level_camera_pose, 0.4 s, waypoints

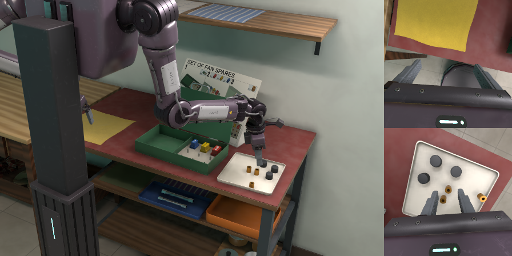R 276 848 1383, 17 99 1, 0 1 -100, 40. L -435 785 1557, 12 93 34, 95 0 -32, 110. Base. Camera 1702, 1 46 89, 100 -3 0
R569712596517599501500501400040 L391696639512593534595500468110 B500500500

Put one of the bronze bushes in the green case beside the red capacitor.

R569723596516599500500500400040
